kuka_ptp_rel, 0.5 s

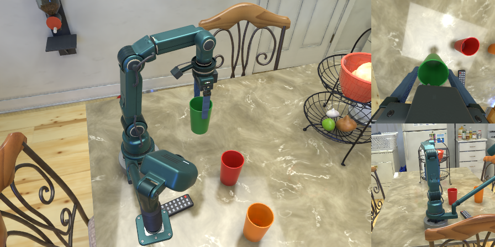R joints -9 -1 88 1 93 8, 216 -3 1024, 0 1 -100, 2 -100 -1, 73. Camera -6 -641 1633, 18 68 -71, 97 -25 1

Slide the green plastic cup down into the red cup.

PTP_REL {A1 19.28, A2 23.08, A3 -35.65, A4 0.17, A5 12.73, A6 -5.64}
GRIP(69.4)
